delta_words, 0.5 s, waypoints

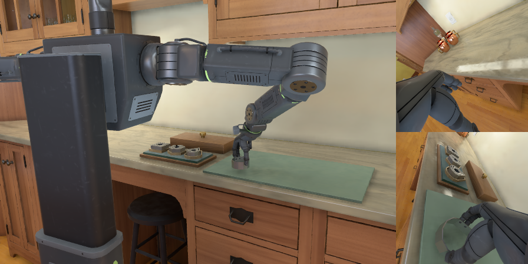R 141 347 1081, 0 100 0, -33 0 94, 54, tips 13 6 105, 20 73 105, 5 73 105, -9 34 49, -18 33 44. L -647 202 1335, 0 100 0, 33 0 -94, 81, tips 13 10 103, 18 -89 104, 3 -90 105, -11 -90 102, -24 -88 86. Base. Camera 403, -1 22 98, 100 3 0

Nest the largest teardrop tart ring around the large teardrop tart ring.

R left 80 up 36 away 77 ccw 1 close 15t502525497i499487499m500488498r500501499l500501499 L right 0 B500500500
